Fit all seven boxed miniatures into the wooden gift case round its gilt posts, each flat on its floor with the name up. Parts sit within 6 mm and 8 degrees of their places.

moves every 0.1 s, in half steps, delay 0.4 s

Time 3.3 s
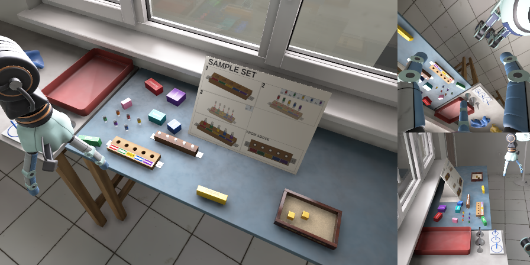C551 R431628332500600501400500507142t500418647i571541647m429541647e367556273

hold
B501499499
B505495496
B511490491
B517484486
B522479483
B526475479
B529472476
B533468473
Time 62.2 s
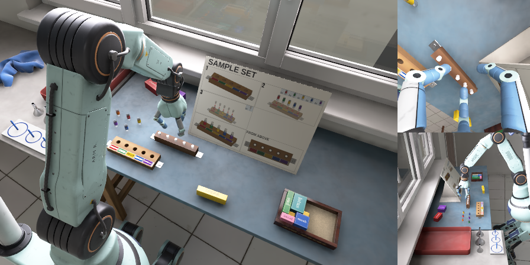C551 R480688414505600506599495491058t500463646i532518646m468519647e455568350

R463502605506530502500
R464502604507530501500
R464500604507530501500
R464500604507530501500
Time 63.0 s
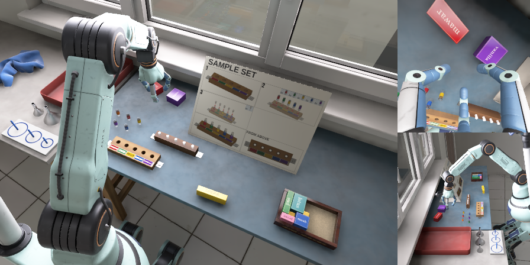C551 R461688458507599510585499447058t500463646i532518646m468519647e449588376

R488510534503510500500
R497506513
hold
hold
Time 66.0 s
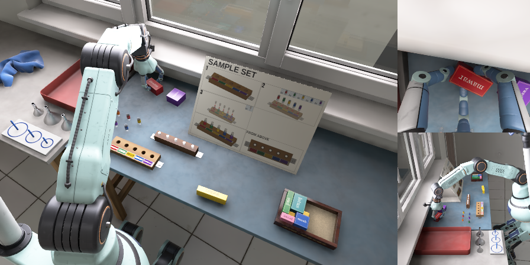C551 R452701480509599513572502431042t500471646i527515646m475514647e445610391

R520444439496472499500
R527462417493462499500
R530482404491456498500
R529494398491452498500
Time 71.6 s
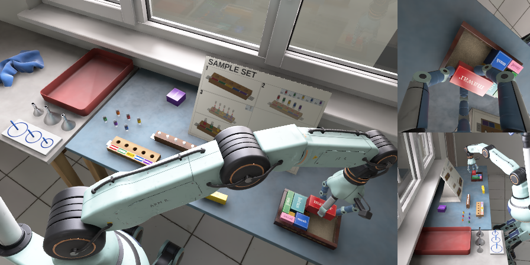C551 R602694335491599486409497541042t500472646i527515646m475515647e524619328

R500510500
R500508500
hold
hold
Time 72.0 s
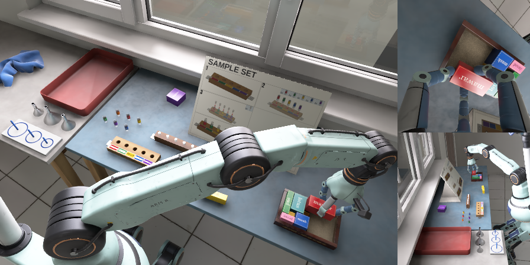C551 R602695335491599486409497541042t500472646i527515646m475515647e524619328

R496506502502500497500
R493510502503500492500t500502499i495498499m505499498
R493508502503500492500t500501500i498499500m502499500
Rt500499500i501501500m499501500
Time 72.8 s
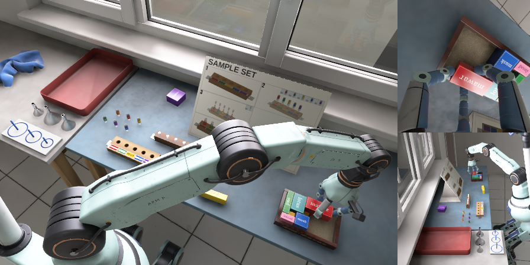C551 R601698335495599488409500541044t500471647i528516647m475515647e522614329

Ri499500500m497502501
R500498500
R500484500
R500468500t500499500m498501500
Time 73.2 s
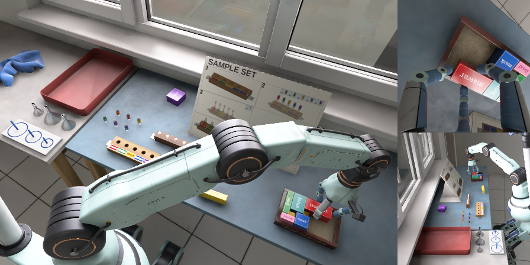C551 R601698335495599488409500541053t500467647i532518647m472517646e522614329

R495466503
R485472509t500494500i504502500m496502499
R463480521500496500500t500486500i512506500m489506500
R437486534502494501500t500487500
R417490544502492501500
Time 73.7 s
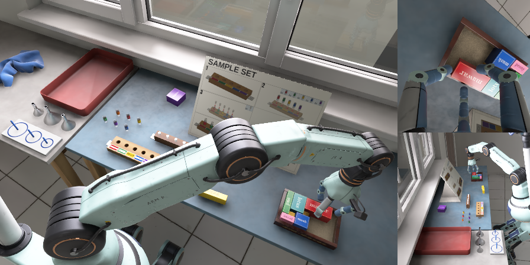C551 R601693335495599488409500541054t500466647i531518647m469518647e520612329

R408496549502492501500
R406498551502492501500
R405498552502490501500
R405498552504490501500
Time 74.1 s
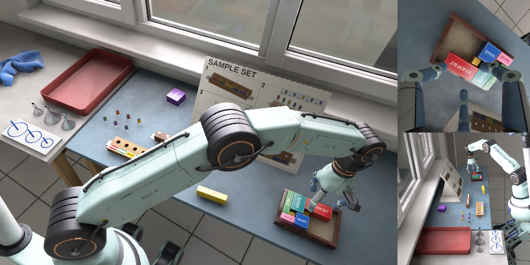C551 R594690340495599488408500539074t500454647i539522647m461523647e515602332

R405500552504490501500
R406500551502492501500
R406500551502492501500
R406500551503490502500
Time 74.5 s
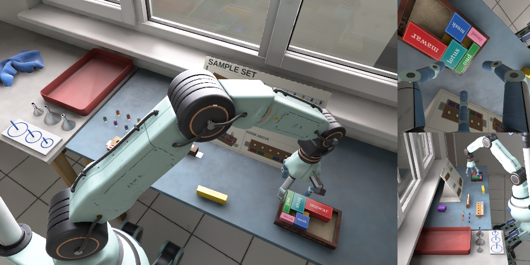C551 R571689352496599489405500532080t500451647i542524647m459524647e497584338

R406500551503490502500
R405500552502492501500
R407500554502492501500
R408500555503490502500
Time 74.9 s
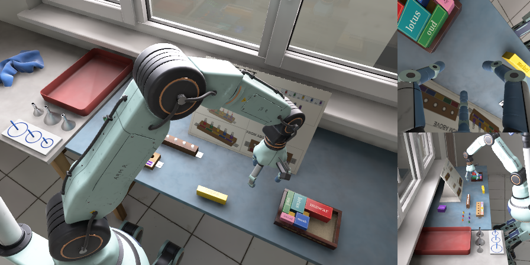C551 R550689363497600491403499525080t500451647i542524647m459524647e485576341

R410500556503490502500
R411498557503492500500
R413498559503492500500
R413500561503490502500
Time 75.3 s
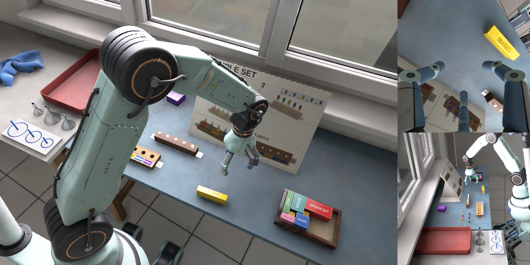C551 R532689372497600492402499519080t500451647i542524647m459524647e476572343

R416500564503490502500
R417500567502492501500
R417500570503492500500
R420500569504490501500
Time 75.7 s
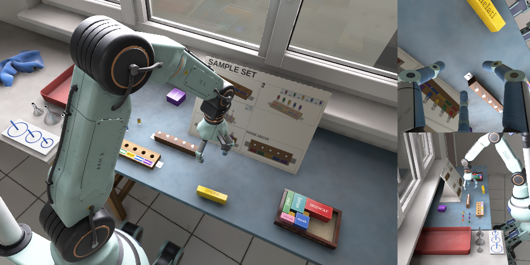C551 R509689386498600494401499512080t500451647i542524647m459524647e465568345

R421500570503490502500
R426502574502490501500
R433502582503490500500
R443500588504490501500
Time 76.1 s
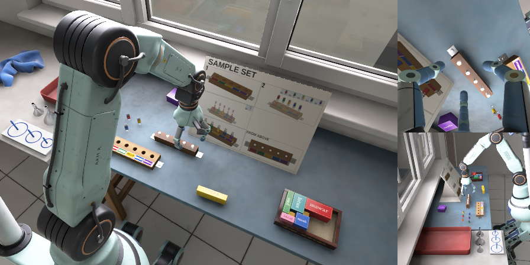C551 R493689399499600494400499506080t500451647i542524647m459524647e460568347

R454500596504490501500
R477500599504490501500
R499500604504490501500
R523502603503490500500
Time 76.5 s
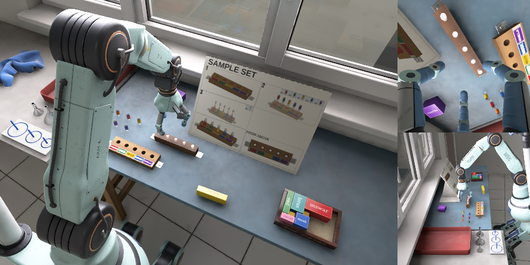C551 R477689415499600496400499498080t500451647i542524647m459524647e456571354

R542502599503490500500
R551504594503490500500
R550504582503492500500
R537508563504494498500
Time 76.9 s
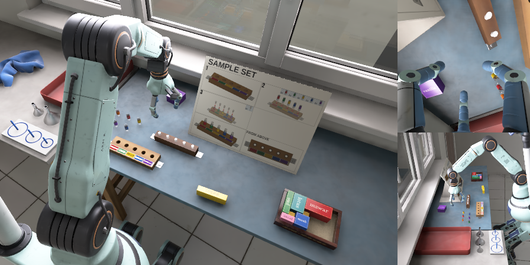C551 R470689436499600498400499490080t500451647i542524647m459524647e455579366

R526512541504496498500
R514508518503498500500
hold
hold
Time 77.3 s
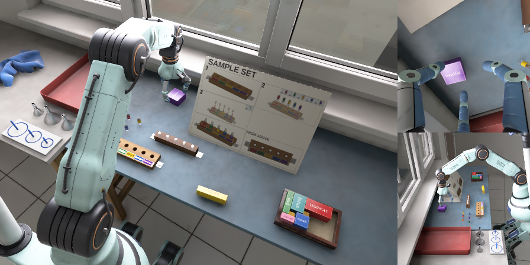C551 R480690458500600498402499483080t500451647i542524647m459524647e460598381

hold
R499510502
R500522503
R499528502
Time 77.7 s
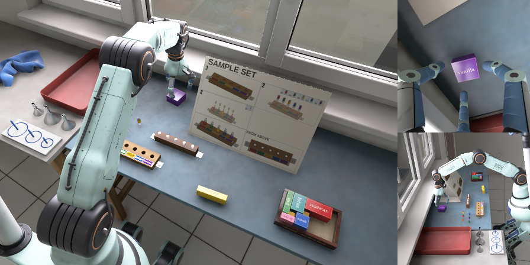C551 R483691462500600500402500481080t500451647i542524647m459524647e461601383

R500528500
R500524500
R500520500
R500514500
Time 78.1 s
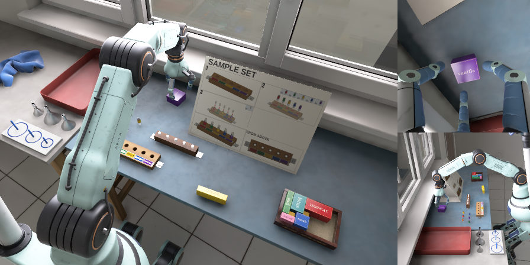C551 R483694462500600500402500481080t500451647i542524647m459524647e461602383

hold
hold
Rt500505500i496498500m504497500
hold
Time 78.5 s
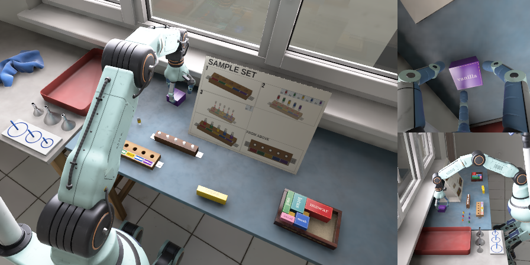C551 R483699462500600500402500481080t500451647i542524647m459524647e461604384

Rt500505500i495498500m504497500
Rt500505500i495498500m505497500
Rt500505500i495497500m505497500
Rt500505500i499499500m501500500
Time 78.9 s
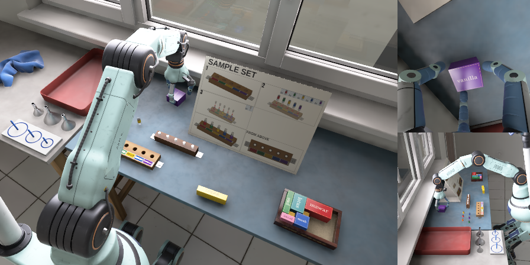C551 R483700462500600500402500481074t500455647i540523647m461522647e461604384

Rt500503500i496498499m504498499
Rt500504499i493496498m507496498
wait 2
R498478499
R497456495
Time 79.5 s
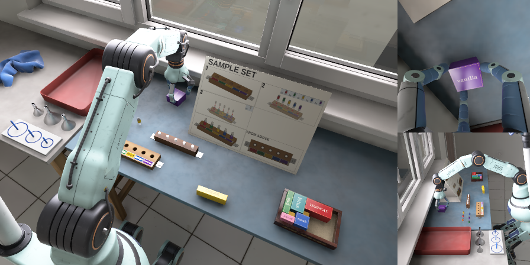C551 R483700462500600500402500481068t500459647i537522647m463521647e461604384

R491440480500504500500
R481438460500510500500
R470448435500514500500
R460464412499518502500
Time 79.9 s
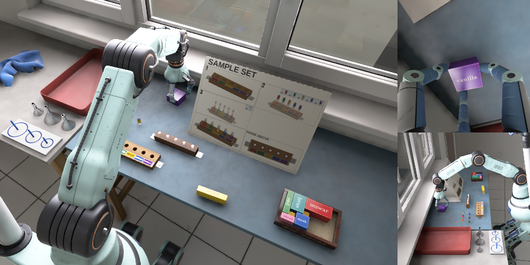C551 R482697462500600500402500481067t500459647i536521646m464520647e461602383

R457482400499520502500
R462494393497522500500
R476500392497524500500
R490500390499526502500
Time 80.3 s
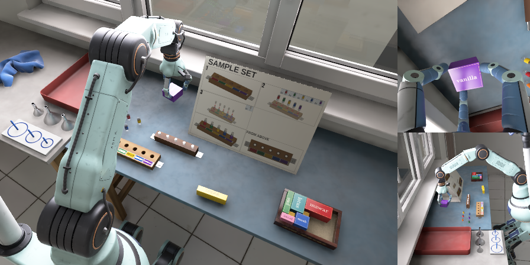C551 R477685451500600501401500489067t500459647i536521646m464520647e457585372

R513498390499528502500
R535498395497528500500
R557500405497526500500
R573500417497524500500
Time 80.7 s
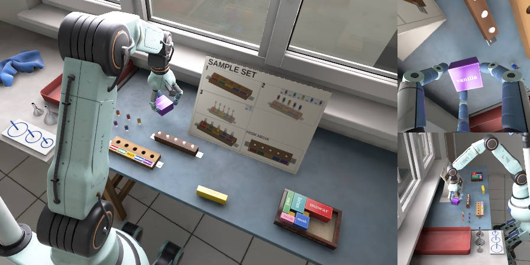C551 R471684429500600501400500507067t500459647i536521646m464520647e454571356

R582500425497524500500
R587500431498522499500
R591498437498520499500
R592500435498522499500
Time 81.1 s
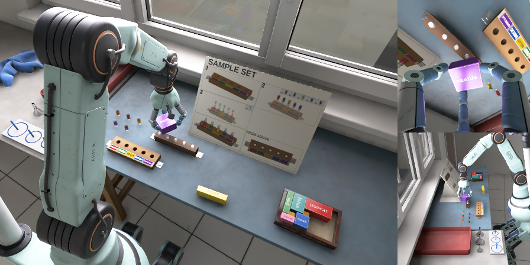C551 R478684409499600501403499524067t500459647i536521646m464520647e454566346

R591500437498522499500
R592500435498522499500
R592500435498522499500
R593500434498522499500
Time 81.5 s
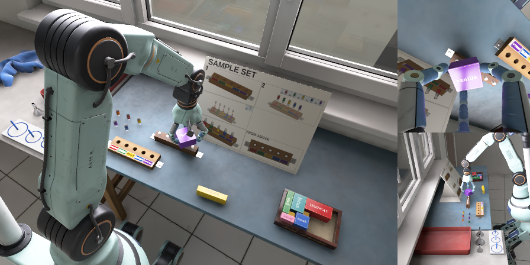C551 R500684392499600500409499542067t500459647i536521646m464520647e460565340

R590500434498520499500
R593500434498520499500
R590500434498522499500
R590500434498522499500
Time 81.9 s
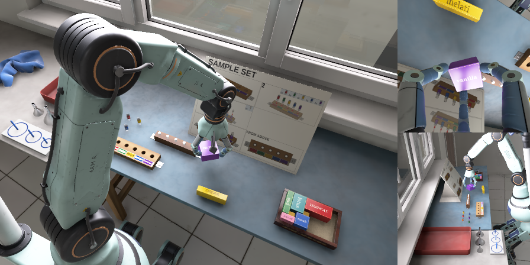C551 R520684378499600500417499556067t500459647i536521646m464520647e467566338

R590500434498522499500
R589500433498522499500
R589500433498520499500t500505499i495496499m506497499
R590500431498520499500
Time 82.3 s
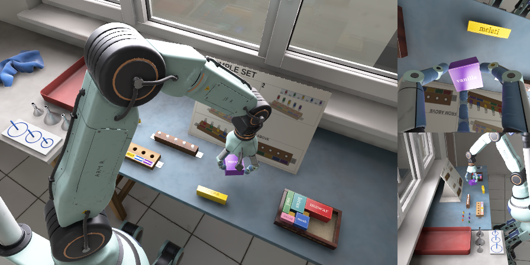C551 R537684366498600500426499567067t500459647i536521646m464520647e474569337

R590500431498522499500
R590500431498522499500
R588500434501522498500
R588500434501522498500
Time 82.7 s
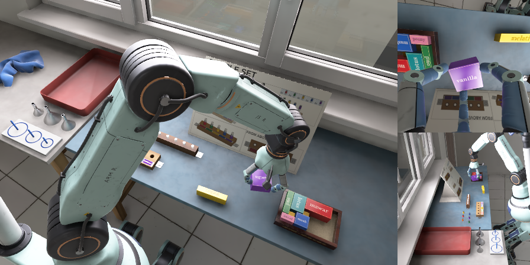C551 R559684349498600500439499579067t500459647i537521646m464520647e490576333

R586502433498520499500
R581504436498518499500
R560508453498514499500
R539512470498510499500
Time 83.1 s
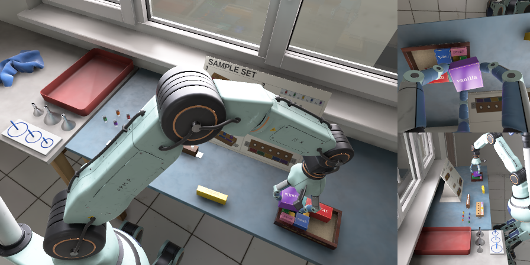C551 R579684335498600501453499588067t500459647i537521646m464520647e503585327

R518516486
R505520497
hold
R499504502
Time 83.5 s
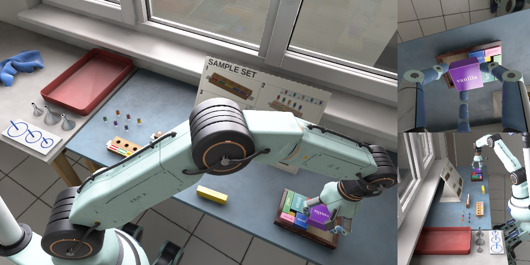C551 R593685324498600500464499593067t500459647i537521646m464520647e512594322

Ri494497499m505496499
hold
R500500500501502498500
R502502501
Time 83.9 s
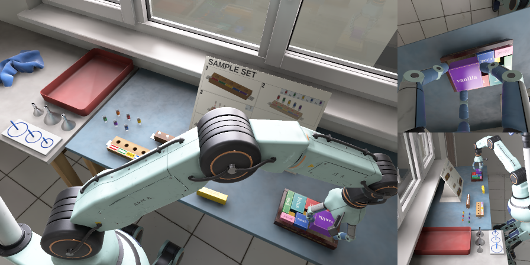C551 R596688322498600500466500594067t500459647i537521646m464520647e514597321

R502506501500500497500
R500510500
R500510500
R500512500
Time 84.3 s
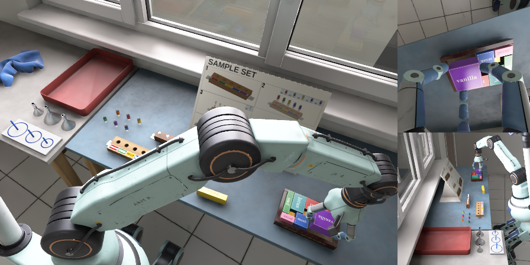C551 R596688322499600500466500594067t500459647i536521646m464520647e514597321

R502516501
R500516503
R500514503
R500516500
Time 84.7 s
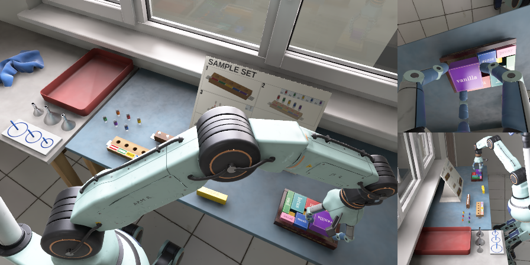C551 R596690322500600500466500594067t500459647i537521646m464520646e514597321

R500516500
R502512501
Rm502498500
hold
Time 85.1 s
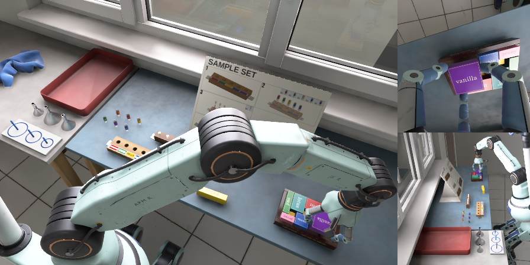C551 R596693322500600500466500594067t500457647i536521646m465520646e515598321

hold
R500492500
R500484500
R500480500
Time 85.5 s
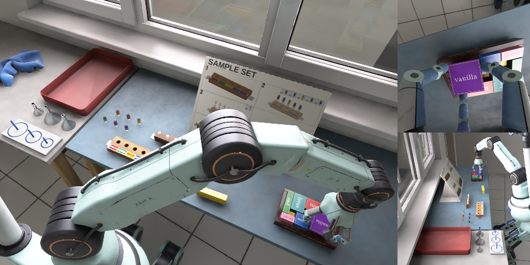C551 R596695322500600500466500594066t500458647i537521646m466519646e515599321

R500478500t500505499i496494499m502500500
R500476500
R500480500m503499499
R500490500
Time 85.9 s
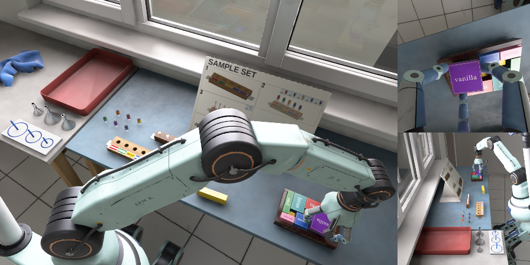C551 R596693322500600500466500594065t500459647i536522646m466518646e515598321

R500496500t500505499i494496499m504498499
Rt500504500i495499500m504498500
Ri495499500m504498500
Rt500503501i497499501m502499501
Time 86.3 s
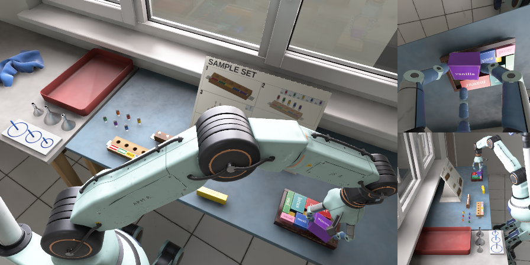C551 R596688322500600500466500594062t500460646i535520646m468518646e514596321

Rt500503501i498499501m502499501
Rt500503501i497499501m503499501
Rt500504500i496498500m504498500
Rt500505500i496498500m504498500
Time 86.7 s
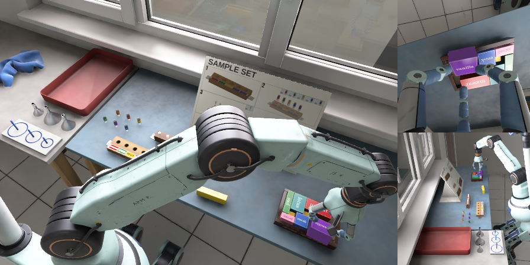C551 R596688322500600500466500594049t500466646i529516646m472515645e514596321

Rt500505500i496497500m504498500
Rt500505500i496498500m504498500
Rt500505500i496498500m504498500
Rt500505500i496498500m504498500
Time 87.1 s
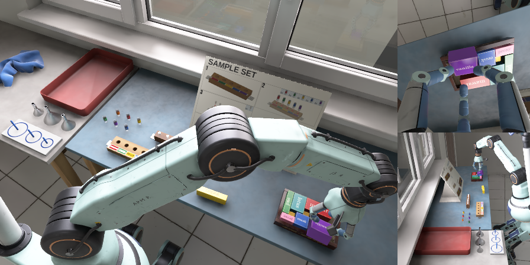C551 R596688322500600500466500594041t500471647i525514646m476514646e514596321

Rt500505500i496497500m504498500
Rt500505500i496497500m504498500
Rt500505500i496497500m504497500
Rt500505500i496498500m504497500
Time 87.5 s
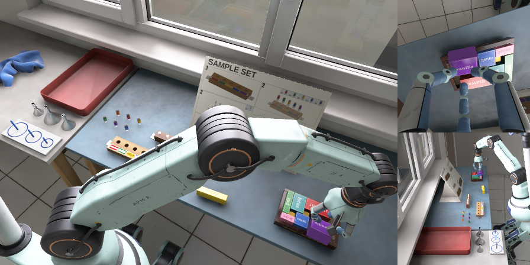C551 R596688322500600500466500594028t500478647i520512647m481511646e514596321

Rt500505500i496498500m504497500
Rt500505500i495498500m504498500
Rt500505500i495498500m504498500
Rt500505500i495497500m505498500
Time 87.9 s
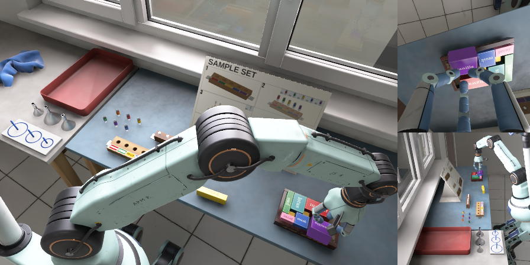C551 R596688322500600500466500594016t500485647i515508647m486508647e514596321

Rt500505500i495497500m505497500
Rt500505500i495497500m505497500
R500500500496502502500t500486500i510506500m490506500
R502500501493508505500t500476500i521512499m479512499
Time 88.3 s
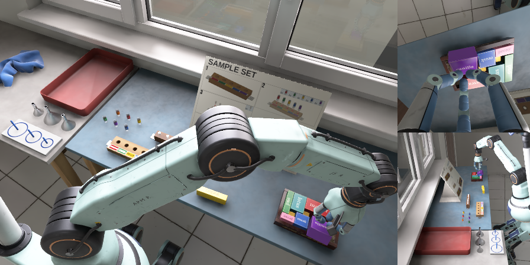C551 R596688322500600500466500594006t500490647i510506647m490506647e514596321

R504502501489514507500t500467499i531517499m469517499
R503502500485516509500t500471500i527515500m473515500
R502502501484516510500
R502502501484514510500t500491500
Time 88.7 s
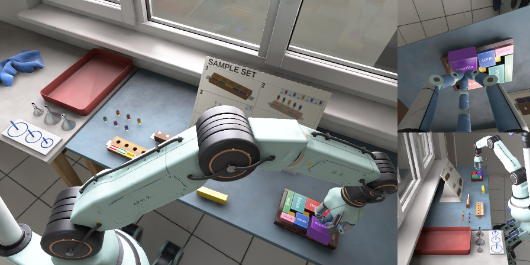C551 R596688322498600497469502595021t500480647i516509647m484509647e514597322

R504502501485514509500
R504502501484516508500
R502504501484516508500
R503504502484516508500
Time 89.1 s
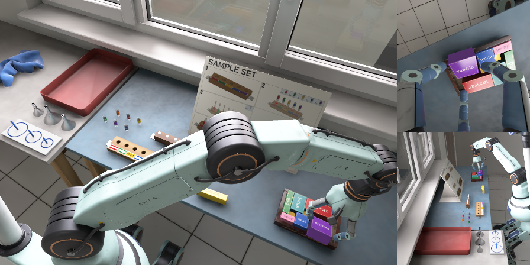C551 R596688322490599487479511597079t500452647i541524647m459524647e518604324

R502502501484514508500
R502502501485512506500
R502502501489510504500
R500502500493504502500
